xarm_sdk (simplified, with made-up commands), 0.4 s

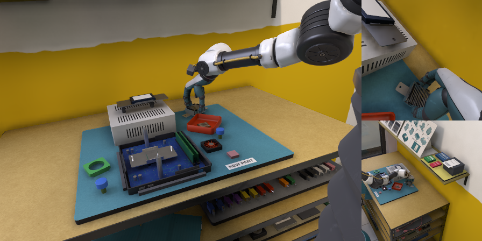R 421 -662 38, 0 0 -100, 82 -58 0, 45, tips 15 16 124, 23 76 126, 7 76 125, -10 41 57, -21 40 52. Base. Camera 233 118 356, 28 -86 -42, -96 -27 -7
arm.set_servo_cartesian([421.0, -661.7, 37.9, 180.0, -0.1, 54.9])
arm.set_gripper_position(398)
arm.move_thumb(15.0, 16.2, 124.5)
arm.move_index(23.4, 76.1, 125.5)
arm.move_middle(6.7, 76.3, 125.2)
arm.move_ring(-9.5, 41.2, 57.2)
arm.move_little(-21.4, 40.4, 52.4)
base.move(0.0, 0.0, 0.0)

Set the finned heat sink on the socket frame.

arm.set_servo_cartesian([424.5, -626.6, 100.3, 179.9, 0.0, 53.1])
arm.set_gripper_position(266)
arm.move_thumb(16.0, 34.0, 121.5)
arm.move_index(22.5, 66.6, 124.2)
arm.move_middle(6.4, 66.9, 123.0)
arm.move_ring(-10.5, 42.1, 56.4)
arm.move_little(-21.6, 41.7, 51.1)
base.move(-0.1, 0.0, 0.0)
